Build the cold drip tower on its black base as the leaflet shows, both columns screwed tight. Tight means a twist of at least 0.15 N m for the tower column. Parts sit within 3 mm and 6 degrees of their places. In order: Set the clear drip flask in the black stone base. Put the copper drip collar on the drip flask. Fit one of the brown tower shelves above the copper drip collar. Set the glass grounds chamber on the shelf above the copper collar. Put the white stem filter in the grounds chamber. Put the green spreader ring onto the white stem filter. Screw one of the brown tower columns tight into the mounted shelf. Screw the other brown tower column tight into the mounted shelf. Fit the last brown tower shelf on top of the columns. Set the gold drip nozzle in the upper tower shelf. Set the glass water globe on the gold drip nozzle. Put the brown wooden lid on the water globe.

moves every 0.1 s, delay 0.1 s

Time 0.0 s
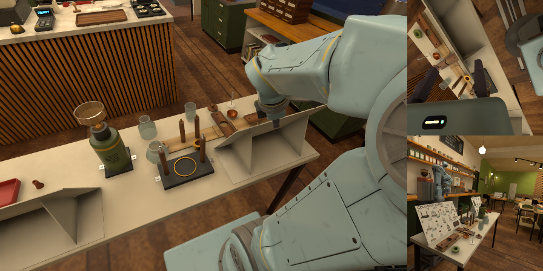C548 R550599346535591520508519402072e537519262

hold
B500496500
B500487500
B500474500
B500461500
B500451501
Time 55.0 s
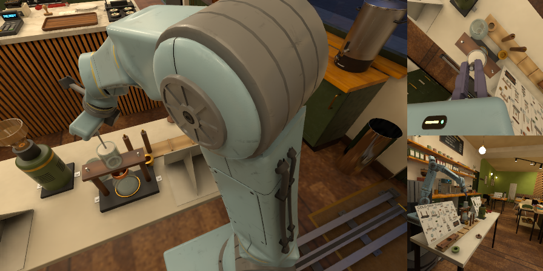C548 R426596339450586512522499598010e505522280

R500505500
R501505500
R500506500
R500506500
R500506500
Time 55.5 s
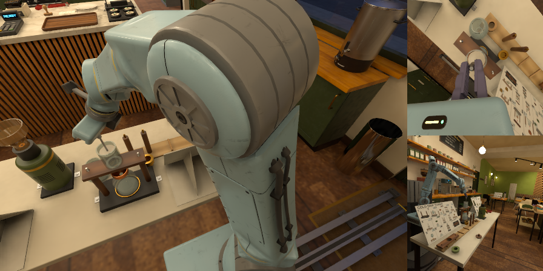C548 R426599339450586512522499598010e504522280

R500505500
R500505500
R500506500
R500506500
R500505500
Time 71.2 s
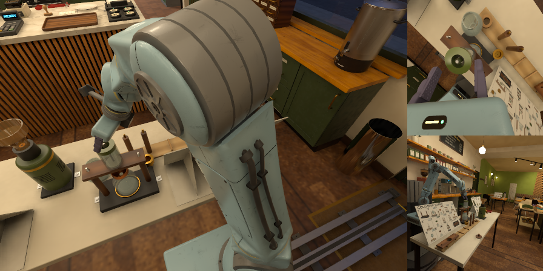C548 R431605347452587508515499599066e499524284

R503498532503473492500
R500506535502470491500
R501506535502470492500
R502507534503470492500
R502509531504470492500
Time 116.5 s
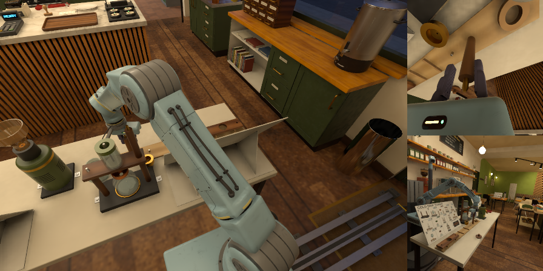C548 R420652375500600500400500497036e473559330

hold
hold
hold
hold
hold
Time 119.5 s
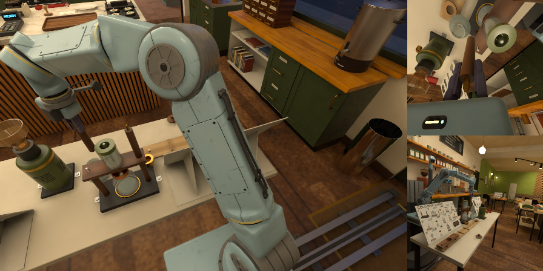C548 R414599340500600500595500468020e491537316

R496490480500454500500
R496491481500457500500
R498500486500468501500
R498508491500480500500
R499508497499491500500
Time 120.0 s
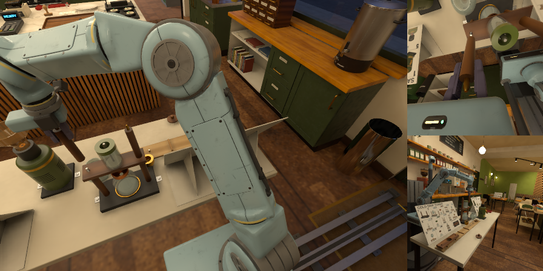C548 R412596331499600501592500539020e492536315

hold
R501500500500500500500
hold
hold
R499502500
R499505501
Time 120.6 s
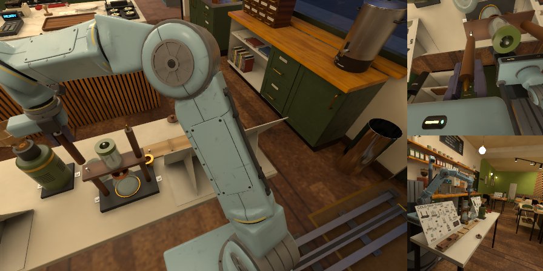C548 R412598331500600501590500544020e492537316

R499506501
R499505501
R500505500
R500506500
R500506500
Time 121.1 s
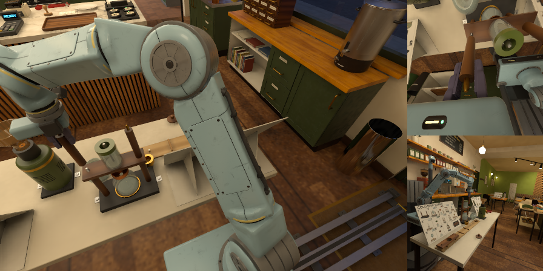C548 R412601331500600501590500544020e491537317

R500505500
R500505500
R500505500
R500506500
R500506500
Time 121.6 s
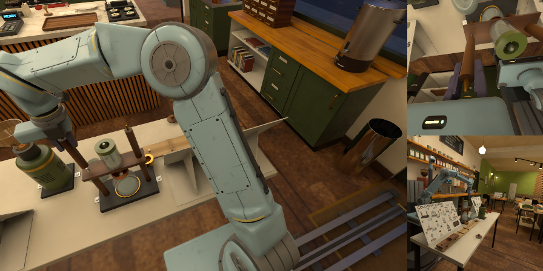C548 R411604331500600501590500544020e491538318

R500505500
R500505500
R500505500
R500506500
R500506500
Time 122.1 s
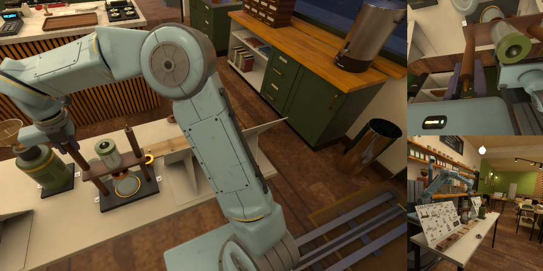C548 R411607331500600501590500544020e490539318

R500506500
R500505500
R500504500
R499500501
hold
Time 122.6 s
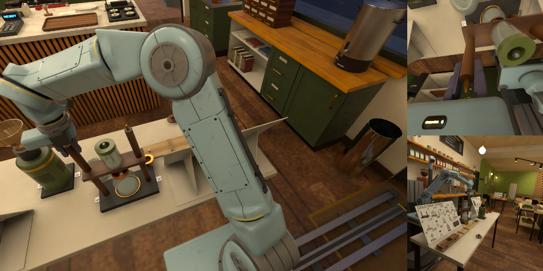C548 R411609331500600501590500544020e490539319

hold
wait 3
R499500500500521500500
R499500498500543500500
R498500497500551499500
R497500497500553499500
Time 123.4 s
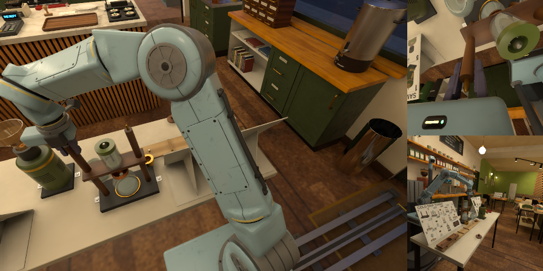C548 R411609330500600501599500515020e489538317

R497500498500552499500
R496500498500552499500
R495500499500552499500
R495500500500553499500
R494500501500554499500
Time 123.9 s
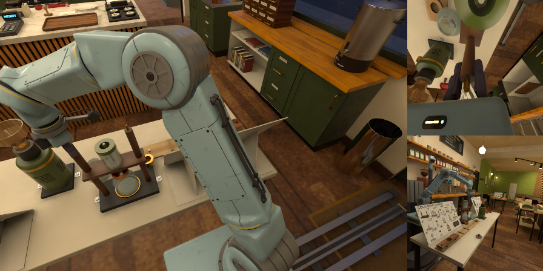C548 R410609328499600501567501426020e486536310

R494500502500555499500
R494500503499554499500
R494500504499553499500
R495500504499553499500
R495500505499555499500
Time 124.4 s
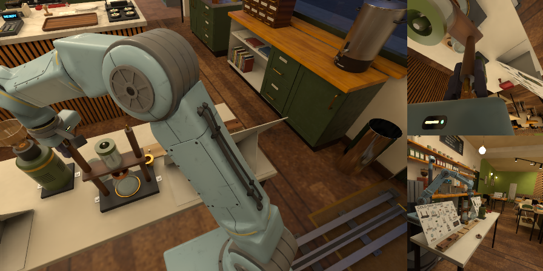C548 R407609328499600501473500404020e482536304

R496500506499555499500
R497500506499553499500
R498500507499553499500
R499500507499554499500
R500500507499554499500
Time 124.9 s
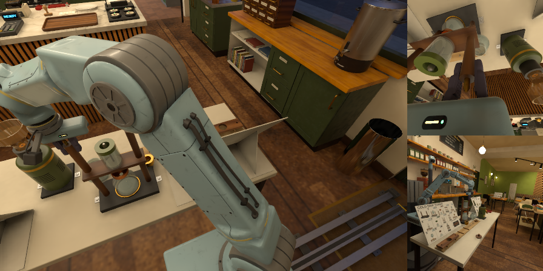C548 R406609330500600501404500473020e478537299

R501500506499554500500
R502500506499554500500
R503500505499554500500
R503500504499554500500
R504500503499555500500
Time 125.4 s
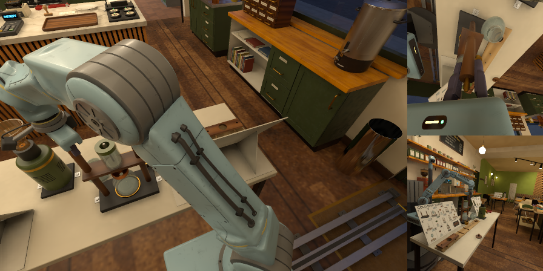C548 R408609333500600500426499567020e476536294

R504500502499555500500
R504500501500555500500e498500492
R503500501500546500500e498500494
R501500501499525500500
hold
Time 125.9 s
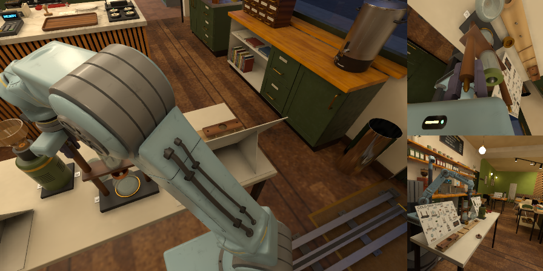C548 R410609333500600501514500599020e475536289

hold
R500500500500500500500
hold
hold
hold
R500500501500500500510
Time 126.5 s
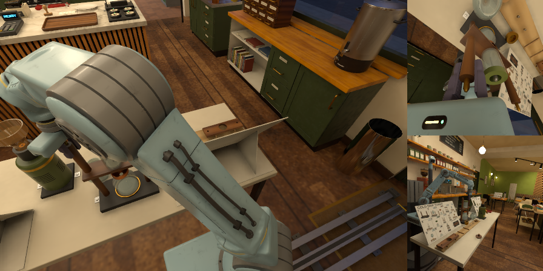C548 R410609332499600501520500598020e476536288

R500500501500500500508
hold
hold
hold
R498500501499487500500
R496500503499465500500
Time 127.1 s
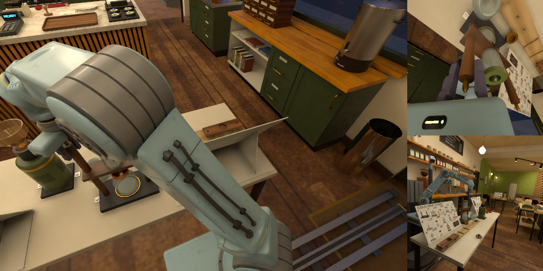C548 R410609333499600501520499598028e476536289

R494500504500451500500
R494500501500447500500
R494500498500446500500
R494501497500445500500
R495501496499445501500
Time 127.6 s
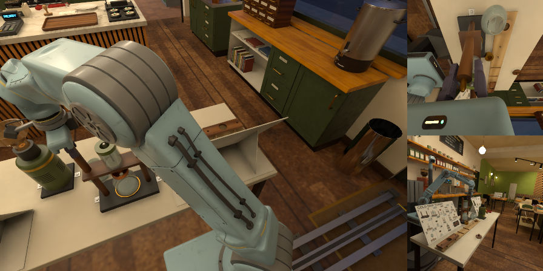C548 R408609333500600500438500579028e476537295

R496500495499445501500
R497499495500445500500
R498500494500444500500
R499501493500444501500
R501500493500445501500
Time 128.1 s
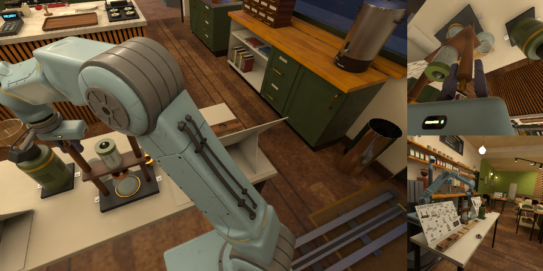C548 R406609331500600499401500485028e478537300

R502499494500445500500
R504500495500446500500
R505500495500447501500
R506500496500447501500
R506500498500447500500
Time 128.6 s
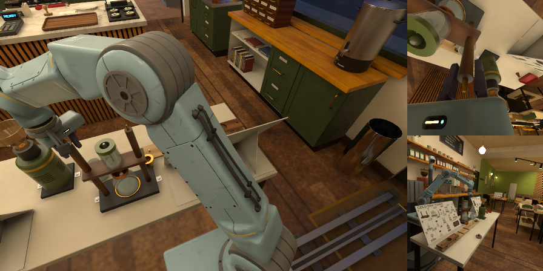C548 R407609328500600500463500407028e482536304

R506500499500446500500
R506500500499447500500
R506500501499447500500
R506500503500447501500
R505500504500449501500
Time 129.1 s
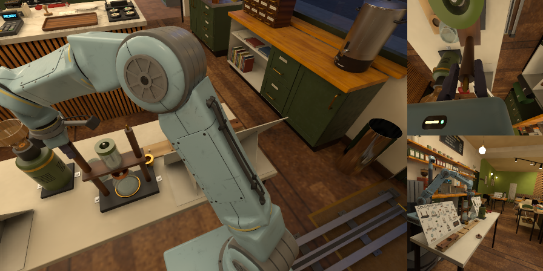C548 R410609327501600500560500420028e486536309

R504500505499449500500
R503501505499449500500
R502500505500449501500
R500500505500449501500
R499500505499456500471
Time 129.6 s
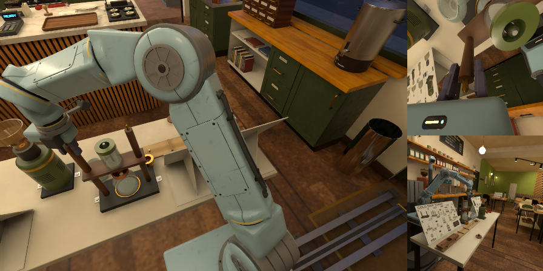C548 R412609330500600501600500505028e489537315

R499500503499475500500
hold
R501500500500499500500
R501500500
hold
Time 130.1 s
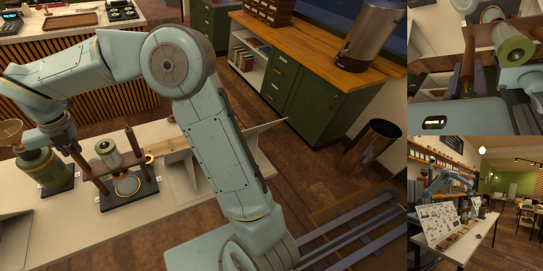C548 R412609331500600500589500545020e490539319

hold
hold
R501500498500522500500
R500500496500544500500
R499500495501552499500
R498500495501553499500
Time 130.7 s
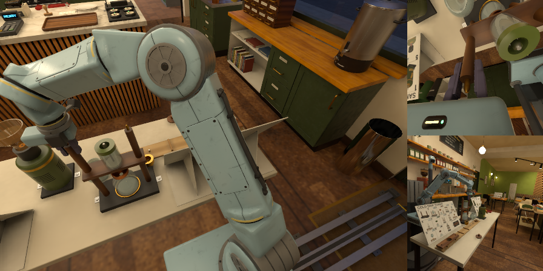C548 R412609330500600500599500515020e489538317

R497500496501551499500
R496500497501551499500
R495500497500551498500
R495500498500552498500
R494500499500553498500
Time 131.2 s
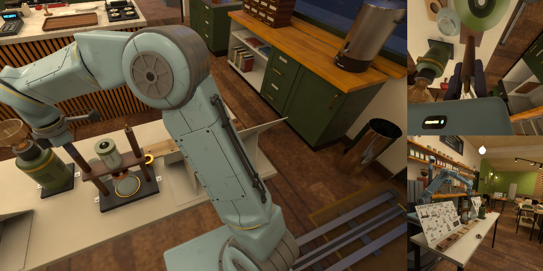C548 R410609328499600500567501426020e486536310

R494500500500554498500
R494500502500553498500
R494500503499553498500e490504496
R494500504499554498500
R495500505499553498500
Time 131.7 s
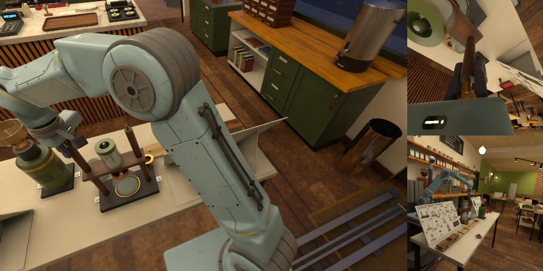C548 R408609328499600501472500404020e483536304

R496500506499552499500
R497500506499553499500
R498500507499553499500
R499500507499554499500
R500500507499554499500
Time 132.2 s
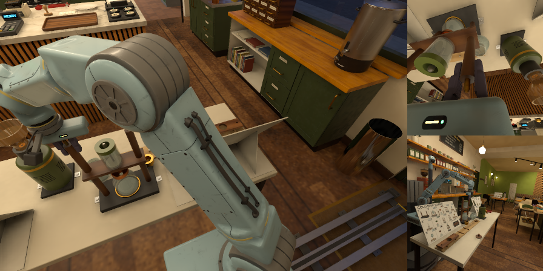C548 R406609330500600500404500473020e479536300

R501500507499554499500
R502500506500554499500
R503500506500554499500
R504500505500553499500
R505500504500554499500
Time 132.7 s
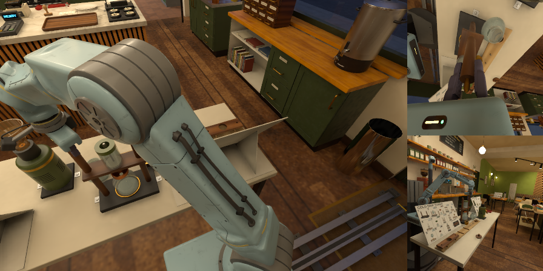C548 R407609332499600500426499568020e477536295

R505500502500554499500
R505500501500553499500
R504500501499545499500
R503500501499524499500
R501500501
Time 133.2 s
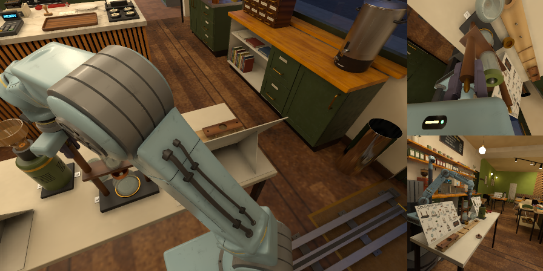C548 R410609333499600501514500599020e475536289

hold
hold
R500500501499500499510
R500500501499500499509
hold
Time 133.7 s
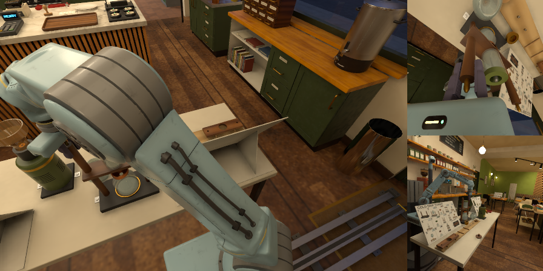C548 R410609333499600500521500598023e475536288

R500500500500500500500
R500500501500491500500
R497500502500470500500
R495500504500453500500
R494501501500448500500
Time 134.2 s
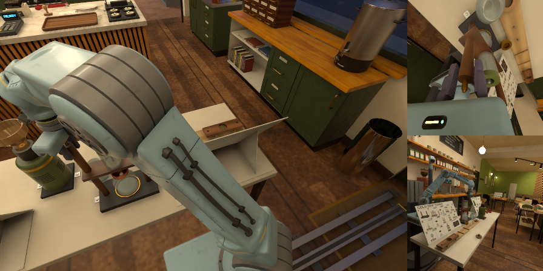C548 R409609333500600500491500600029e475536290

R494500499499447500500
R494500497499446500500
R495500497500445501500
R495500495500444501500
R496500494500443500500
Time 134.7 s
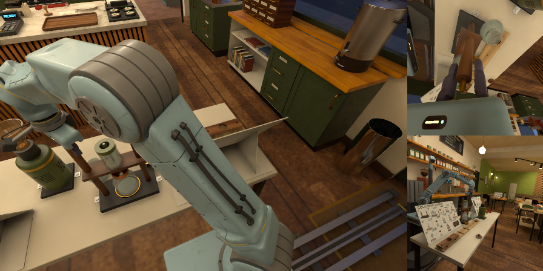C548 R406609332499600500410500543029e476537296

R498500494500444500500
R500500493499444500500
R501500493499444500500
R502500494500445501500
R503500495500445501500
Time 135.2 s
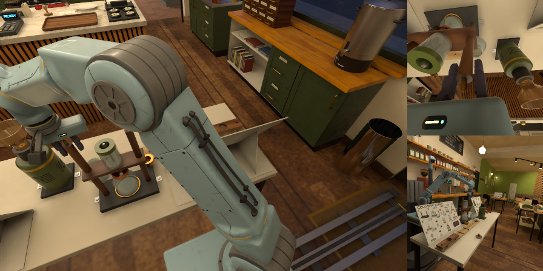C548 R406609329501600499419500442029e479537301

R505500495500446501500
R505501496500446500500
R506499497500447500500
R506500498499446500500
R506500500499447501500
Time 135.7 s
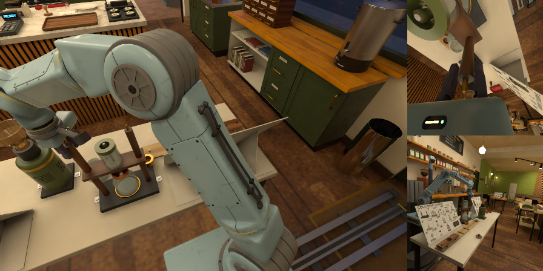C548 R408609327501600500509500400029e483536305

R506500502500447501500
R506500503500447501500
R505500503500448500500
R504500504500449500500
R504500505499449501500
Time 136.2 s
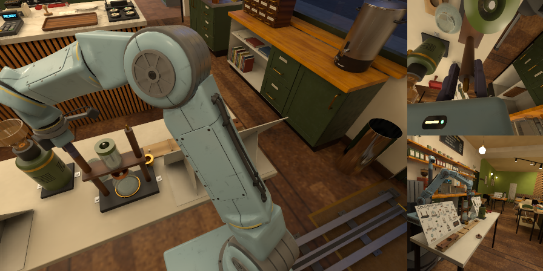C548 R411609328500600501589500454029e487536311

R503500506499449501500e507505517
R500500506500449500500
R498500505500453500471
R499500502499470500500
R500500501
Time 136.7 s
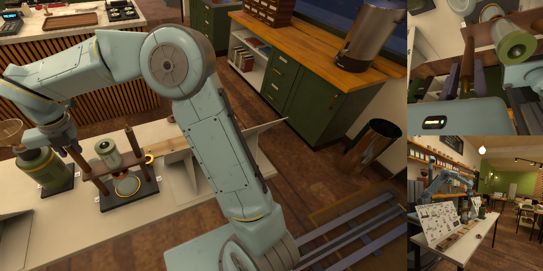C548 R412609331500600501591500542022e490539319

R500500500500499500500
hold
hold
hold
hold
R500501498500522500500
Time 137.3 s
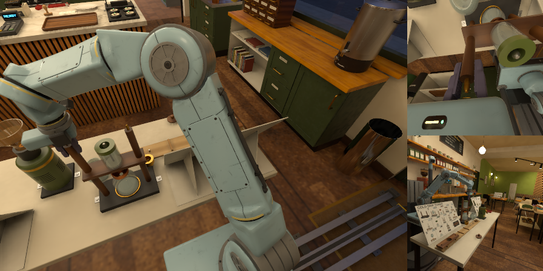C548 R412609331500600500589500545020e490539319

R499501496500544500500
R498501495501551499500
R498501496501551499500
R497501496500551499500
R496501497500551499500
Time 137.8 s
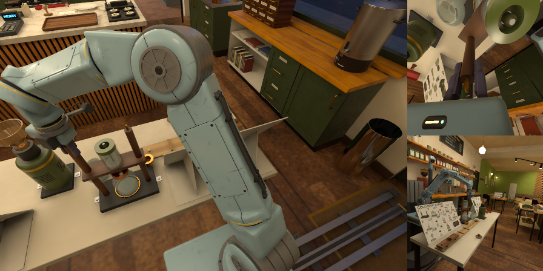C548 R411609329499600500594501466020e488537314

R495501497500552498500
R494501498500552498500
R494501499500552498500
R493501501500554498500
R493501502500554498500
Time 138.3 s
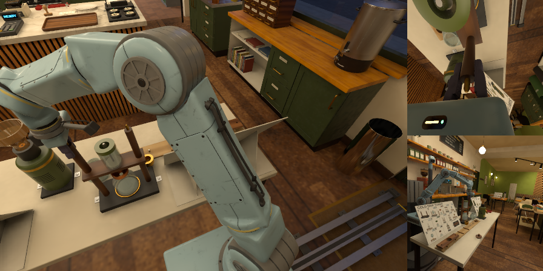C548 R409609328499600500523501403020e485536308

R494501503499553498500
R494501504499552498500
R495501505499553498500
R496501505499553499500
R496501506499553499500
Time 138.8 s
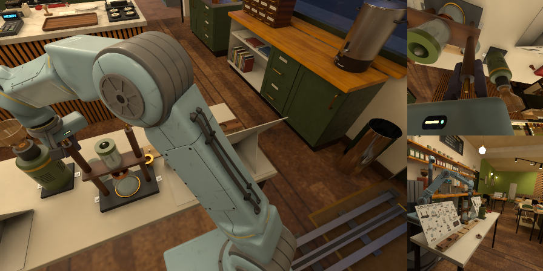C548 R407609329500600501429500429020e481536302

R498501506499554499500
R499501507499553499500
R500501506499554499500
R501501506500553499500
R502501505500554499500
